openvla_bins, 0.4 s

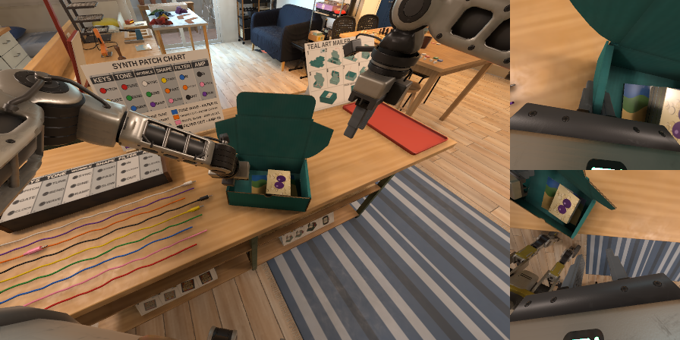R 226 -95 421, -4 66 75, 74 -49 47, 40. L -68 22 641, 5 23 97, 100 7 -7, 9. Base. Head 8 48. Camera 515, 0 -67 -74

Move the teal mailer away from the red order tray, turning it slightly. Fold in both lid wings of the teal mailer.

123 111 147 131 90 89 93 128 128 128 128 128 128 0 128 128 128 128 128
